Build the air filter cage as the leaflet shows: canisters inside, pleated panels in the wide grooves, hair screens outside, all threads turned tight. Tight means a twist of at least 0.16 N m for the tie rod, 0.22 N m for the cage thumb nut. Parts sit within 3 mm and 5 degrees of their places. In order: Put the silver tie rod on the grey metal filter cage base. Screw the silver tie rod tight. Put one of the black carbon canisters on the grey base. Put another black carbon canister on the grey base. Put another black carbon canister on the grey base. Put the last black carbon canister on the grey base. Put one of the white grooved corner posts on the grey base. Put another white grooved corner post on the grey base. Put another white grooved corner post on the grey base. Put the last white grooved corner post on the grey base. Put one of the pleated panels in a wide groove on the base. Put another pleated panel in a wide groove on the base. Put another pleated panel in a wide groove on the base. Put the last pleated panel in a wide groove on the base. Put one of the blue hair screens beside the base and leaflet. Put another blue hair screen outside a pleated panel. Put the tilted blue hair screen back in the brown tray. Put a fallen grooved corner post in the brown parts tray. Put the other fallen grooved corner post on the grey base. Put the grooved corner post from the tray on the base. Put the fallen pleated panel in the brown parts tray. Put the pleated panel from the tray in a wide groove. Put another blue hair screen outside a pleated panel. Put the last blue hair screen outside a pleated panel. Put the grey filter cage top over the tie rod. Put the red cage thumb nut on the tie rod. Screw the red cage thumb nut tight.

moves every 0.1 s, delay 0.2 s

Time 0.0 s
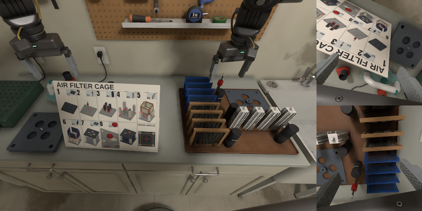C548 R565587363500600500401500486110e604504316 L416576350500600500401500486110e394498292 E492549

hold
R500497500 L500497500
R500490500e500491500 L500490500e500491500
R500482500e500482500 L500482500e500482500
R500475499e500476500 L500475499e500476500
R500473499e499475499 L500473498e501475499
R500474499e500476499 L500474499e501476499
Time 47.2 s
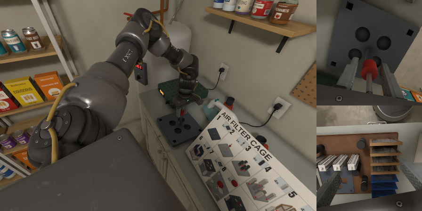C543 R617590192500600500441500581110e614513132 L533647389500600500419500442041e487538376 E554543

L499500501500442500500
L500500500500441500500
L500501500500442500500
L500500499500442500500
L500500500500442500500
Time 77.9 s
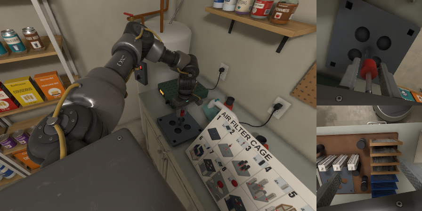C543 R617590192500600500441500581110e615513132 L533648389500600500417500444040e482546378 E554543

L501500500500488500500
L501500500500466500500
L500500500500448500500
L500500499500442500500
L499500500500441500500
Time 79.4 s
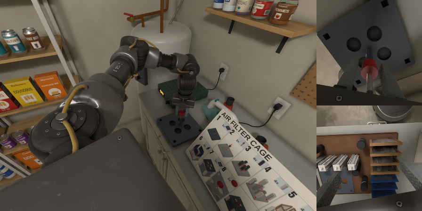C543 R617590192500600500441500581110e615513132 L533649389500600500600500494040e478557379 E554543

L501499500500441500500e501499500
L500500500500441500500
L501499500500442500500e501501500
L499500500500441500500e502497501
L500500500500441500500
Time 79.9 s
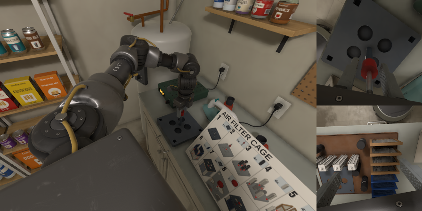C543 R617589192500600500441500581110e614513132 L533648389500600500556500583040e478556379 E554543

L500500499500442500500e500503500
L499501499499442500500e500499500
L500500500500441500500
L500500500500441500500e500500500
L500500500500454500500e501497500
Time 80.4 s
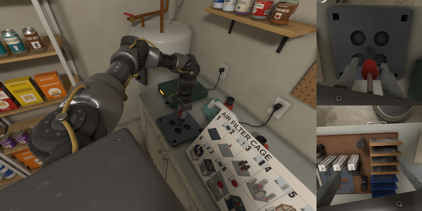C543 R617590192500600500441500581110e615513132 L533649389500600500457500590040e478557379 E554543

L499499500500476500500
hold
L500500500500499500500
L500500500500500500475
L500501500
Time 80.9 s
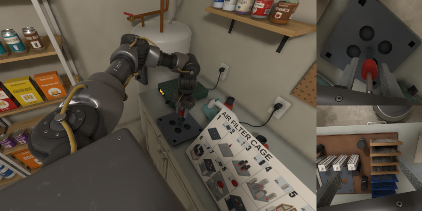C543 R617589192500600500441500581110e614513132 L533648389500600500424500564040e478555379 E554543

hold
hold
hold
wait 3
L500500500500523500500
L500500500500546500500
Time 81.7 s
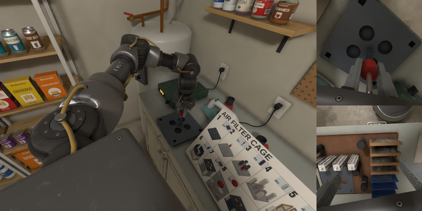C543 R617589192500600500441500581110e614513132 L533648389500600500424500565026e478555379 E554543

L500500500500557500500e503490500
L500500500500556500500
L500500500500486500500
hold
hold
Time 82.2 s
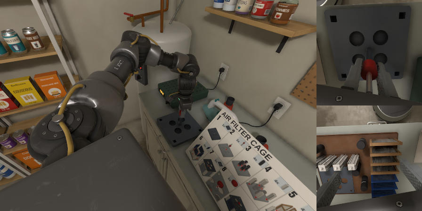C543 R617590192500600500441500581110e614513132 L533648389500600500475500597026e479553379 E554543

hold
hold
L500500500500506500500
L500500500500512500500
L500500500500515500500
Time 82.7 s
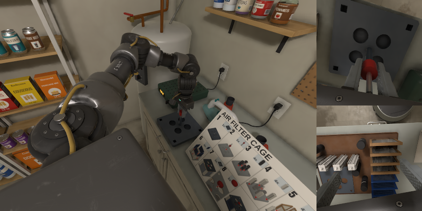C543 R617590192500600500441500581110e614513132 L533648389500600500456500590026e479554379 E554543

L500500500500515500500
L500500500500510500500
L500500500500505500500
hold
hold
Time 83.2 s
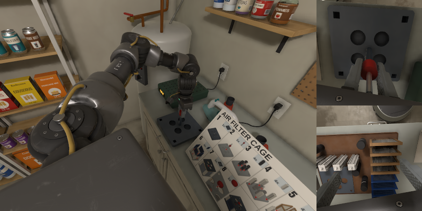C543 R617590192500600500441500581110e614513132 L533648389500600500474500596026e479554379 E554543

L500500500500501500518
hold
hold
hold
L500498500
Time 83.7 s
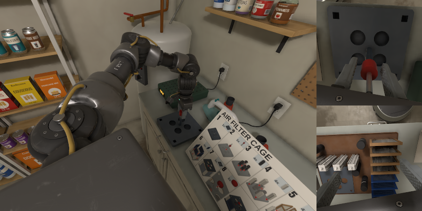C543 R617590192500600500441500581110e614513132 L533649389500600500475500597044e479554379 E554543

L500488500
L500475500
L500458500e496470499
L500446499500502500512e496458497
L501439499500507500500e497451494
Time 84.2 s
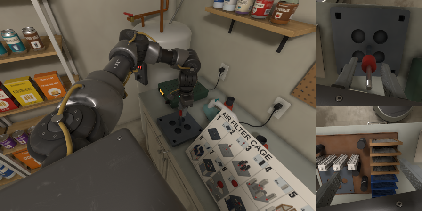C543 R617589192500600500441500581110e614513131 L533639389500600500475500597044e477548378 E554543

L503437499500513501500e500453492
L511439498500519501500e510453488
L522445496500522501500e521457485
L537457495500524500500
L545471493500523500500
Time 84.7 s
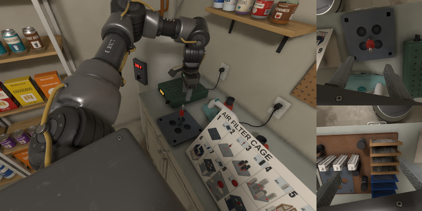C543 R617589192500600500441500581110e615513132 L537609389500600501499499600056e480524374 E554543

L540486494500518501500
L528495496500513501500
L514500498500507500500
hold
hold
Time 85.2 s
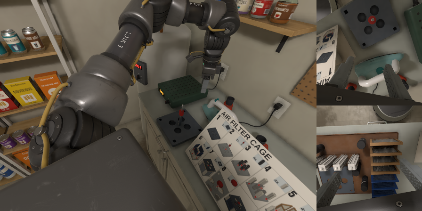C543 R616590192500600500441500581110e614513132 L553601386499600500528500596056e496519368 E554543

hold
hold
B500500498
B500500493
B500500485
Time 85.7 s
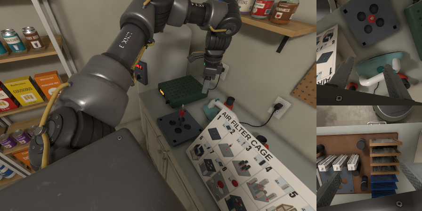C543 R617589192500600500441500581110e614513132 L554601386500600500528500596056e496519368 E554543

B500500476
R500500498 L501499499 B500500468
B500500461
B500500454
R500500499 L501500499 B500500447
